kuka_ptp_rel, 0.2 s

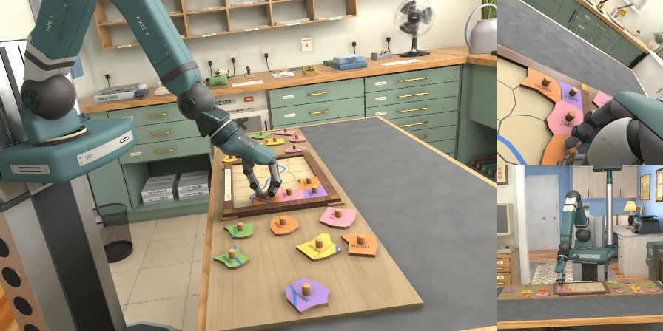R joints 0 30 126 -14 7, 554 20 39, 0 7 -100, 100 -9 0, 6, tips 16 36 125, 24 57 126, 6 56 125. Torso joints 660. Camera 814 -698 377, -35 87 -34, 94 33 -12

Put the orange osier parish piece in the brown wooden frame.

PTP_REL {A1 -0.39, A2 -1.67, A3 0.26, A4 1.25, A5 -0.41}
GRIP(13.8)
SET_thumb({thumb_x 0.1, thumb_y -2.6, thumb_z 0.0})
SET_index({index_x 0.2, index_y 3.6, index_z 0.2})
SET_middle({middle_x 0.0, middle_y 2.9, middle_z 0.1})
